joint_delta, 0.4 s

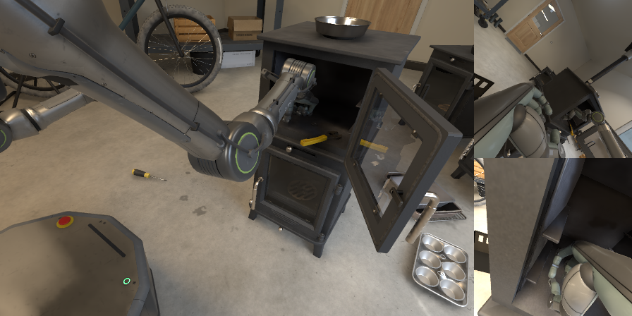R joints 35 15 70 22 -61 9, 811 -265 508, 9 21 -97, 100 -2 9, 0, tips 15 43 128, 28 65 131, 8 53 83, -12 50 73, -26 48 67. L joints 5 4 96 86 -52 14, 580 72 603, 0 -100 0, -100 0 1, 19, tips 20 -30 128, 20 -82 130, 7 -51 88, -12 -48 78, -26 -47 71. Torso joints 461. Camera 56 -580 921, 66 46 -59, 59 -81 3

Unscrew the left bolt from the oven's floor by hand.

R501500497501503498501t493498500i505503499m500500499r500500500l501500499 L500500500500500500501t500500500i500500500m500500500r500500499l500500499
